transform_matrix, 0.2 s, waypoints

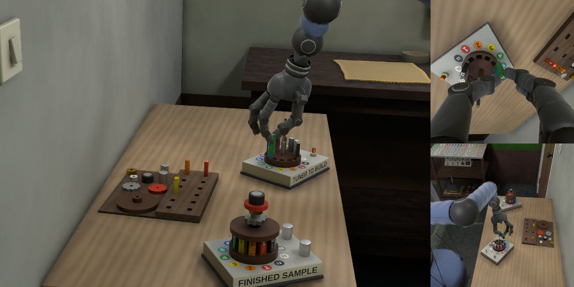R 678 -158 131, 25 -19 -95, 93 33 17, 15, tips 0 -12 177, 15 11 178, -15 39 178. Base. Camera 788 1603 718, 2 -94 -33, -100 -3 4
matrix: -0.284 0.927 0.246 0.678 0.925 0.333 -0.185 -0.158 -0.253 0.175 -0.951 0.131; gripper: 0.015; thumb: 0.000 -0.012 0.177; index: 0.015 0.011 0.178; middle: -0.015 0.039 0.178
base: 0.000 0.000 0.000

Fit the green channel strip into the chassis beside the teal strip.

matrix: -0.279 0.929 0.242 0.675 0.927 0.326 -0.184 -0.164 -0.250 0.173 -0.953 0.126; gripper: 0.000; thumb: 0.000 -0.008 0.175; index: 0.015 0.005 0.176
